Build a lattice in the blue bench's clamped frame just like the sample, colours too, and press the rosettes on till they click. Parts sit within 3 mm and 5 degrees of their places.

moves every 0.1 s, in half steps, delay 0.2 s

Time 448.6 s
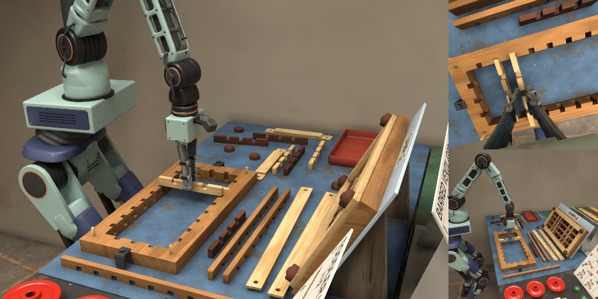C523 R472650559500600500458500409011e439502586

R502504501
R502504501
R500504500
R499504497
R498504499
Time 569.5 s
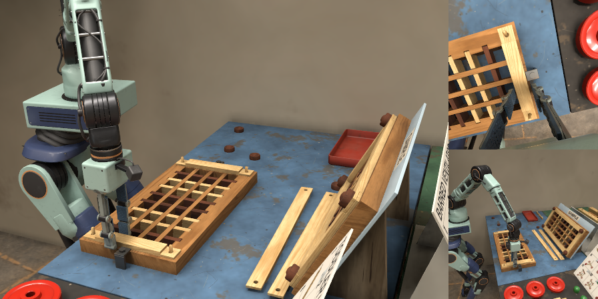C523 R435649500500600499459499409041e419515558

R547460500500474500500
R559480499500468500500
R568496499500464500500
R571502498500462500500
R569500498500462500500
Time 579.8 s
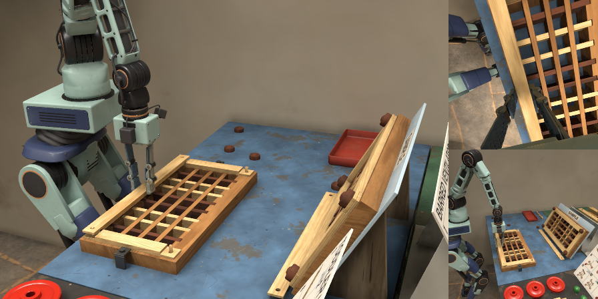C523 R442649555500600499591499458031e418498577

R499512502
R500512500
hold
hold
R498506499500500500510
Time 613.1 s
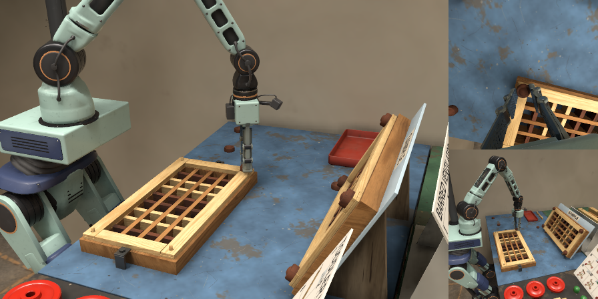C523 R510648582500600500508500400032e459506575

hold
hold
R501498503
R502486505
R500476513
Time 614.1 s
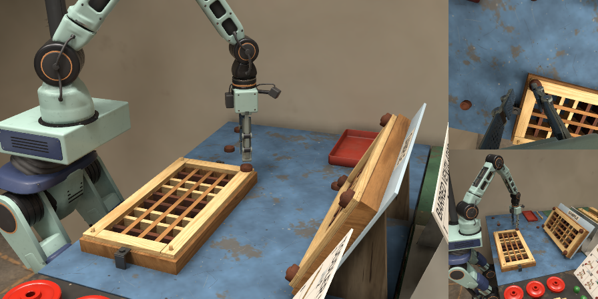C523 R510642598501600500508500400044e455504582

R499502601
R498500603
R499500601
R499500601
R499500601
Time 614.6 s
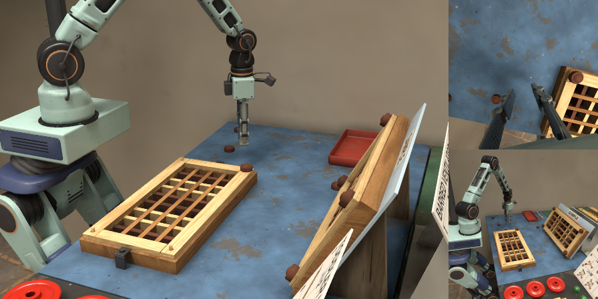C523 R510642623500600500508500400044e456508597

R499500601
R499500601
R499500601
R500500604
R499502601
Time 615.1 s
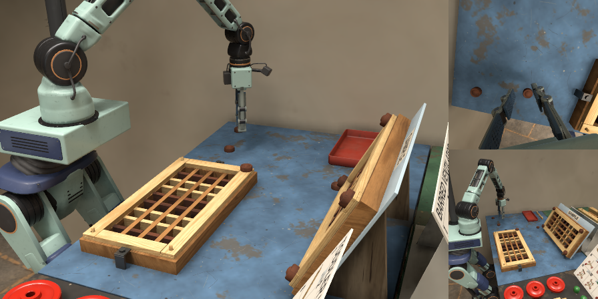C523 R509642651500600500508500400044e455515611

R499502601
R499502601
R500504599
R501518577
R499530554
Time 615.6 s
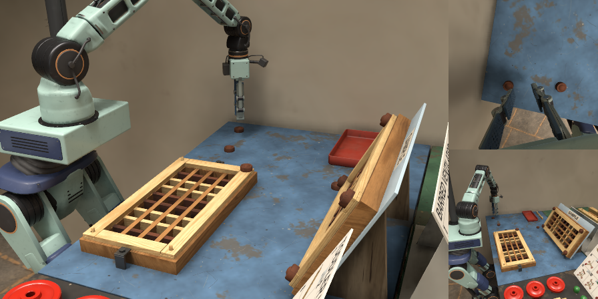C523 R509643679500600500508500400044e455528626

R500532527
R501526507
R503516499
R501510498
hold
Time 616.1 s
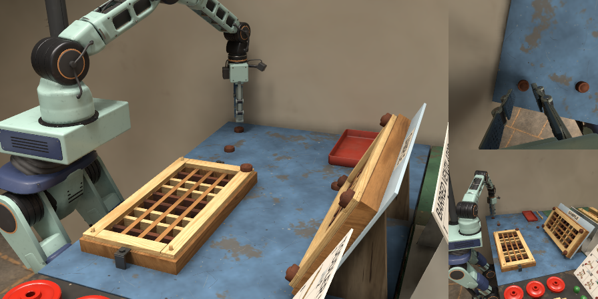C523 R509650687501600500508500400044e456537631

hold
hold
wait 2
R500508500
R500518500
R500528500
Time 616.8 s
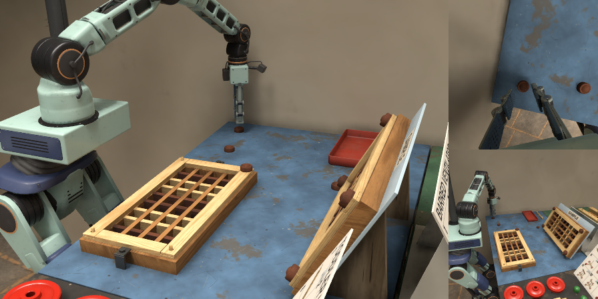C523 R509651687501600500508500400044e456537631

R500532500
R500528500
R500518500
R498512499
R498506499
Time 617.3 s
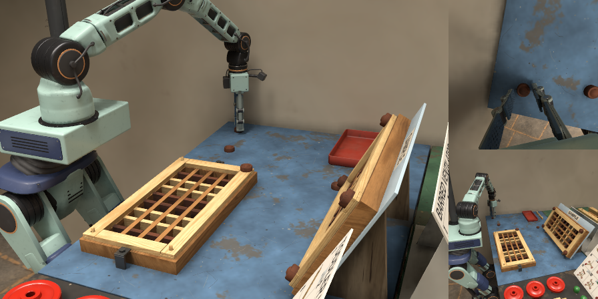C523 R509658687501600500508500400044e458541632

R500502500
hold
R500500500500500500460
R500500500500500500460
R500500500500500500460
R500500500500500500464
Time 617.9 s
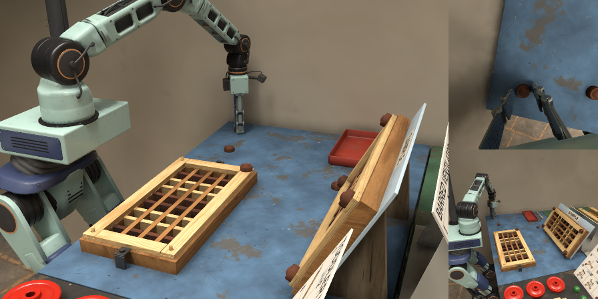C523 R509659687501600500508500400036e458542632

hold
hold
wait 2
R500488500
R500472500
R500448500
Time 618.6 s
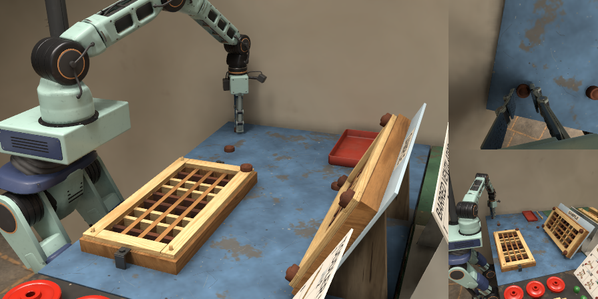C523 R509658687501600500508500400032e457541632

R498430495
R486426475
R472436449
R463462429
R456486416
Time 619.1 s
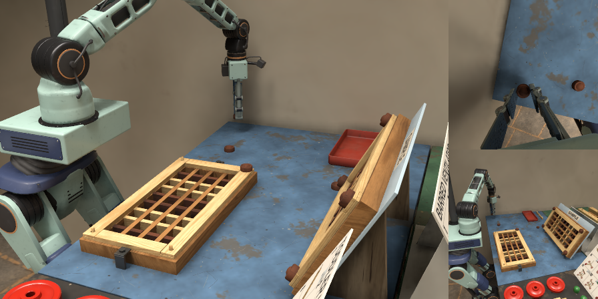C523 R506641681501600501508501400032e453525626

R454500411
R453500408
R452500410
R452500410
R452500410
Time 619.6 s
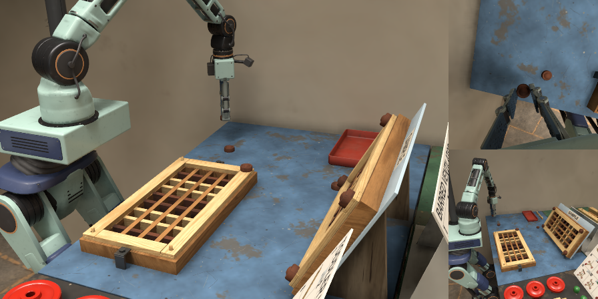C523 R493639657501600501508501400032e446508613

R454498411
R454498411
R452500410
R452500410
R452500410
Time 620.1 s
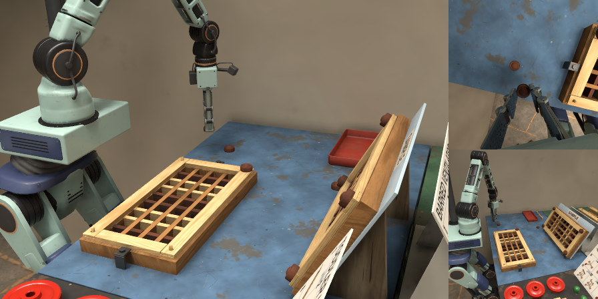C523 R482639634501600501508501400032e439497600

R454500411
R455500413
R460504425
R469508439
R482514461
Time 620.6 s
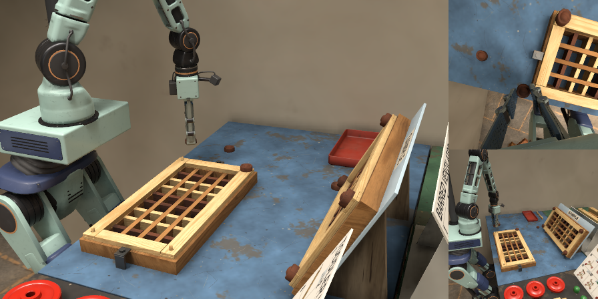C523 R468639608501600501508501400032e433491588

R491518482
R497514496
R498508499
R500504500
hold
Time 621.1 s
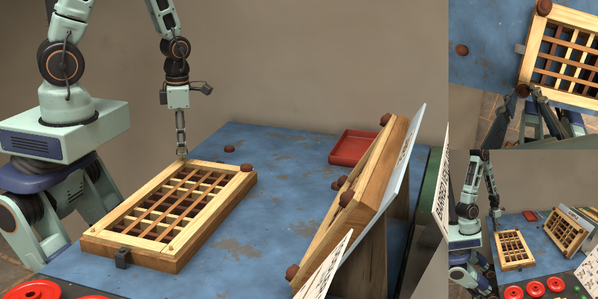C523 R465643603500600500508500400032e435492588

hold
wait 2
R502504501
R502508501
R500508500
R500506500
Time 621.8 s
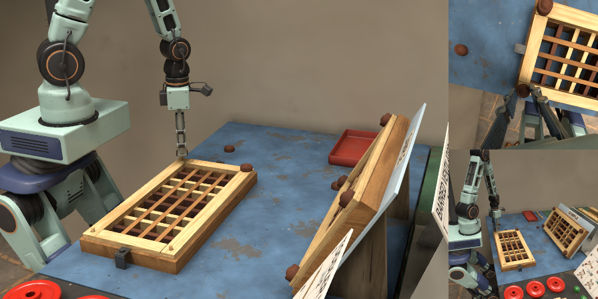C523 R465644603500600500508500400032e436492588

R500508500
R500510500
R500510500
R501510498
R501508498
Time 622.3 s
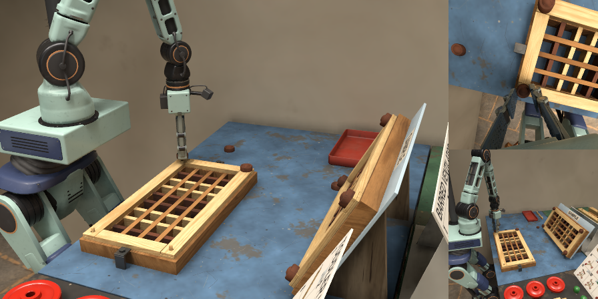C523 R465646603500600500508500400032e438494589

R501506498498500499511
hold
hold
hold
R500498500
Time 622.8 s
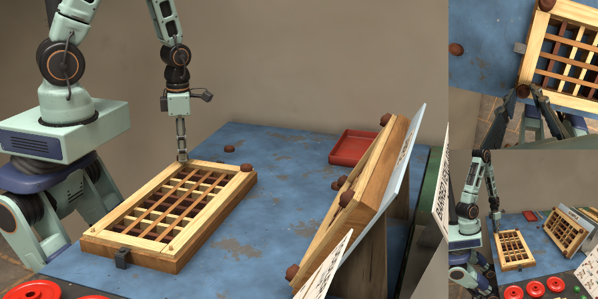C523 R465648603501600500508500400044e439495590

R500484500
R500470496
R499476479
R502490465
R503502468
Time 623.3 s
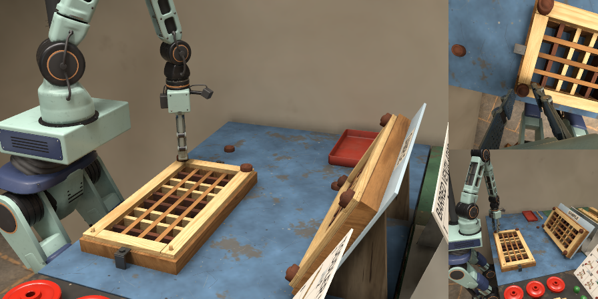C523 R466643602501600500508500400044e435492587

R500508482
R499514493
R501516498500500500500
R501522498
R501524498
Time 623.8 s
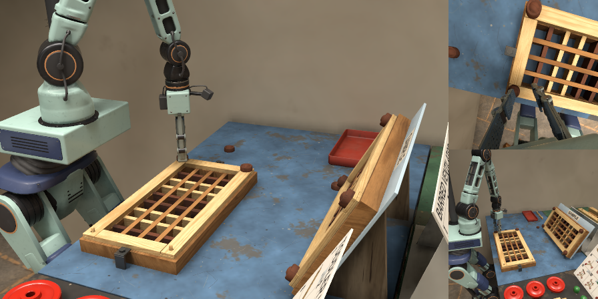C523 R466644596501600501508501400044e437492584

R502522496
R501518494
R502504492
R502490496
R501488521
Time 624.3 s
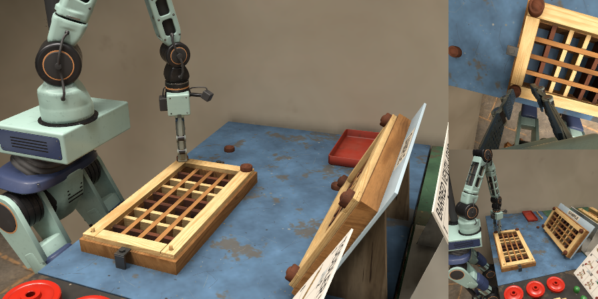C523 R466645597501600503509503400044e437492583

R497494541
R497512532
R499524515
R500522504
R499514502
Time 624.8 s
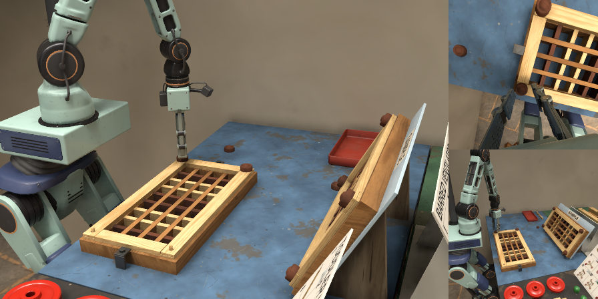C523 R465645602501600500508500400044e438493589

R500506500
hold
hold
R500500500500500500460
R500500500500500500460
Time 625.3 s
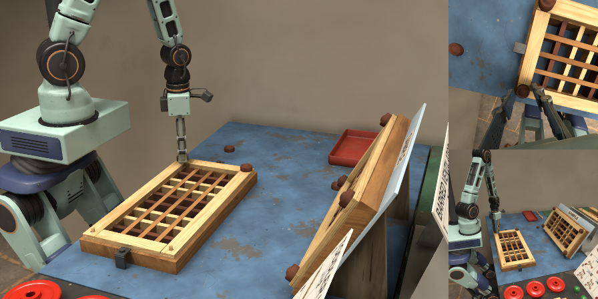C523 R465648603501600500508500400044e439495590

R500500500500500500460
R500500500500500500463
hold
hold
hold
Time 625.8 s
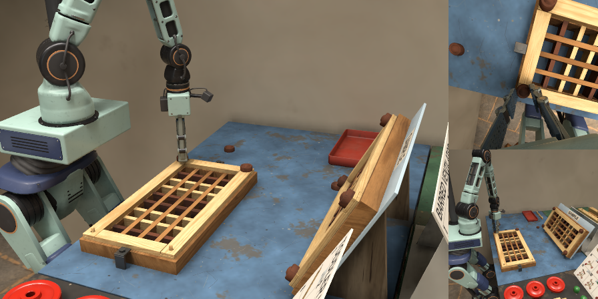C523 R465648603501600500508500400032e439495590

R499498497
R499496497
R500494496
hold
hold
R499498497
R499500497500500500511
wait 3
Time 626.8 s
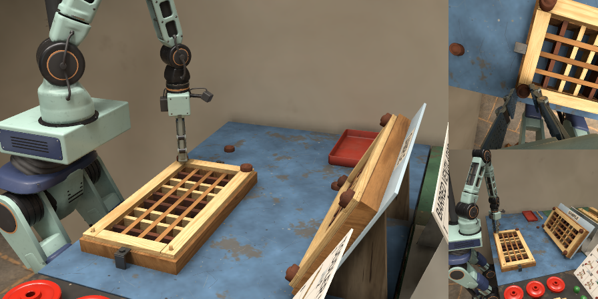C523 R465648603501600500508500400039e439494590

R502498501
R504486505
R510474512
R528474533
R549482557
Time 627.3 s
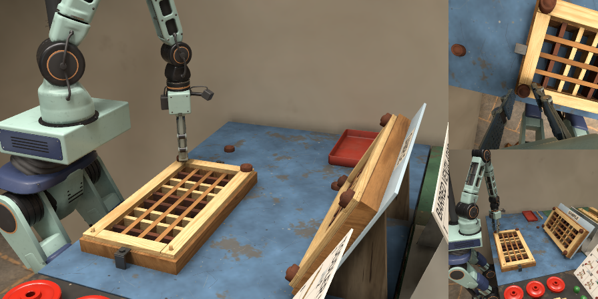C523 R466645604501600500508500400044e437493589

R563492573
R568498581
R568502583
R568502583
R570502582e528536546
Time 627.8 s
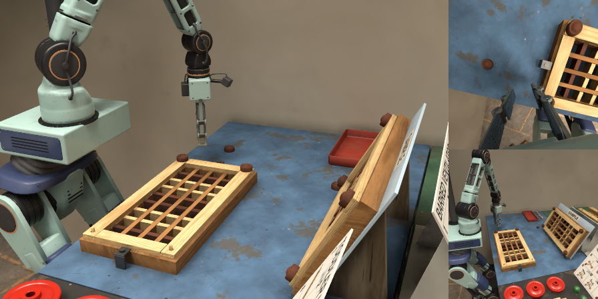C523 R483642623500600500508500400044e443498598

R569504579e528540546
R553518566e532542537
R540530548
R523534525
R507530508
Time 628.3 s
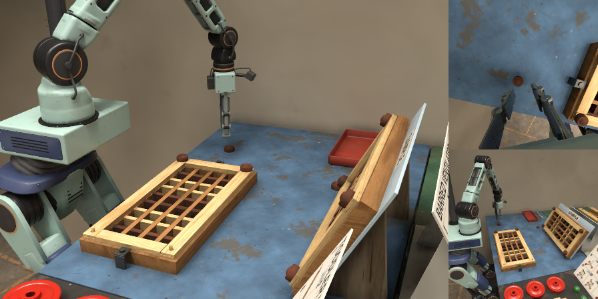C523 R500647643500600499508499400044e451510609

R500520500
R499508497
R499502497
hold
R500500500
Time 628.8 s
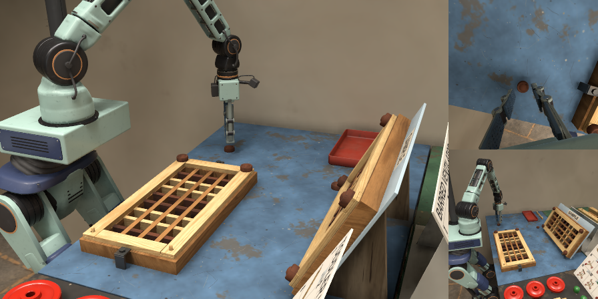C523 R500650643501600500508500400044e454513611

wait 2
R499510502
R499518502
R499526502
R499530502
R499526502
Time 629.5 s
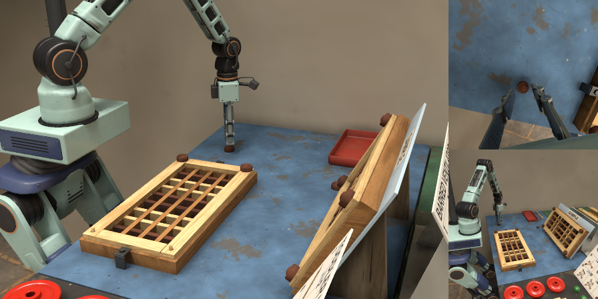C523 R500653644501600500508500400044e455515612

R500518500
R502510501
R502506501
hold
hold
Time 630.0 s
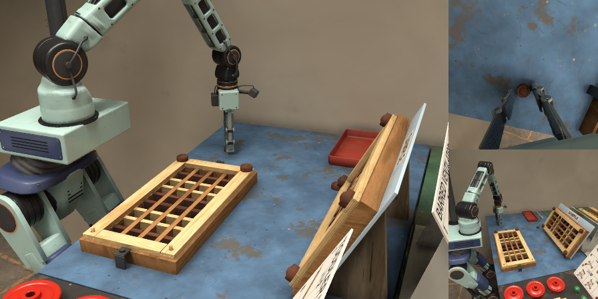C523 R500659644501600500508500400044e457518613

R498500499500500500460
R498500499500500500460
R500500500500500500460
hold
hold
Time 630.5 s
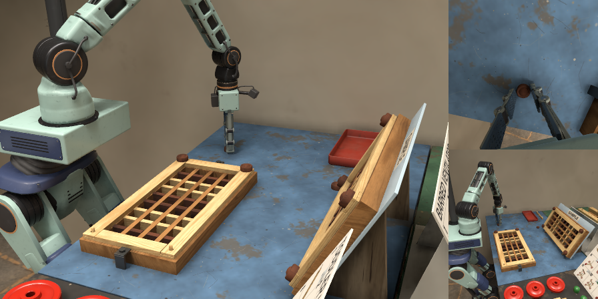C523 R500659644501600500508500400032e457518613

hold
hold
hold
R500486500
R500470500
R501442498
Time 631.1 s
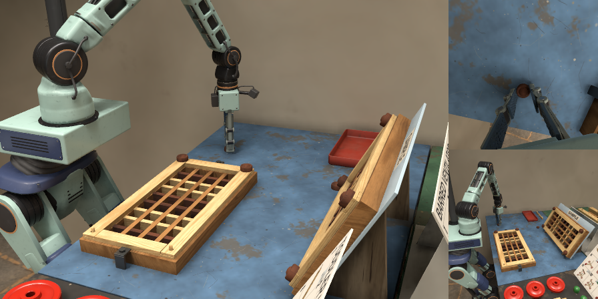C523 R500658644501600500508500400032e456517613

R499424493
R491424466
R484442435
R483468412
R479490401
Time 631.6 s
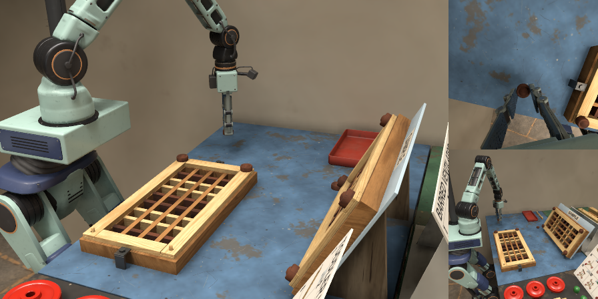C523 R497639634501600501508501400032e448505604

R477500398
R478500396
R478500396
R476500395
R478500396
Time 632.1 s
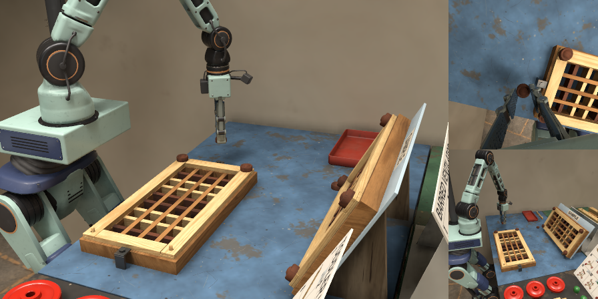C523 R492639608501600501508501400032e444497589

R478500396
R477500398
R478500396
R478500396
R478500396
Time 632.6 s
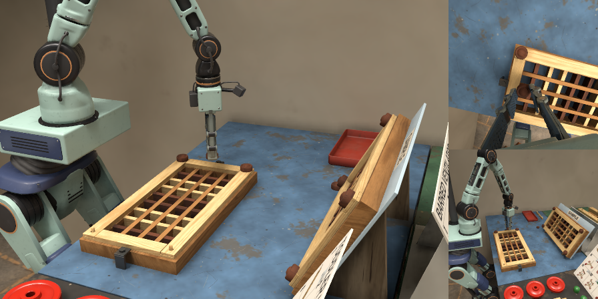C523 R485639576501600501508501400032e441493574

R478500399
R477500398
R478500396
R478500396
R478500396
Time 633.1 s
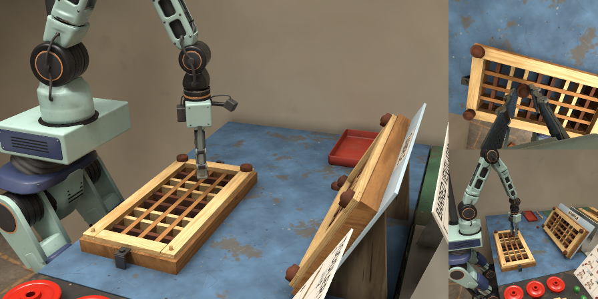C523 R479639550501600500508500400032e437492560

R478500396
R478500396
R478500396
R478500396
R479500397
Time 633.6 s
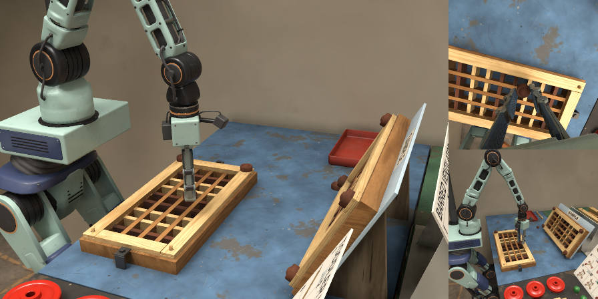C523 R472639518500600500508500400032e434494546

R478500396
R478500396
R480504408
R485506425
R491514452
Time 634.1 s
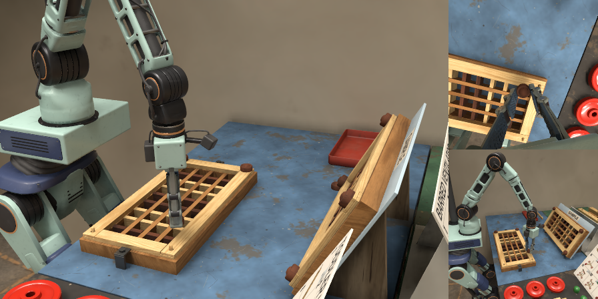C523 R467639493500600500508500400032e431499532

R494518477
R499516493
R500508500
hold
R500500500
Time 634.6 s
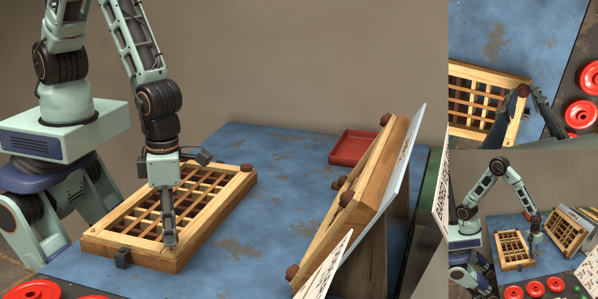C523 R465643486500600500508500400032e431503527

hold
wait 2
R500504500
R500508500
R500510500
R500508500
